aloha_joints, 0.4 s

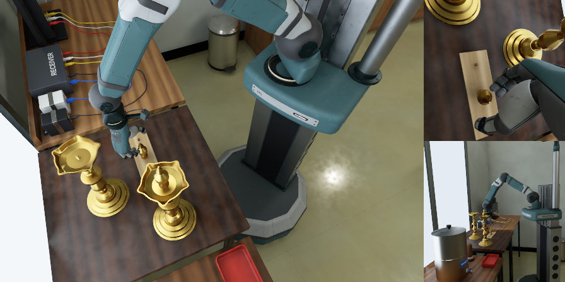R joints 35 47 100 33 -46, 432 -273 110, -59 -11 -80, 78 16 -61, 52, tips 15 13 124, 21 80 125, 4 80 125. Torso joints 697. Base. Camera 670 217 855, -43 -35 -83, -64 77 1
[0.603, 0.824, 1.748, 0.576, -0.797, 0.54, 0.015, 0.013, 0.124, 0.021, 0.080, 0.125, 0.004, 0.080, 0.125, 0.697, 0.000, 0.000, 0.000]

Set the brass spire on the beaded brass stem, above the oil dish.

[0.603, 0.929, 1.713, 0.504, -0.797, 0.54, 0.015, 0.013, 0.124, 0.021, 0.081, 0.125, 0.004, 0.080, 0.125, 0.697, 0.000, 0.000, 0.000]
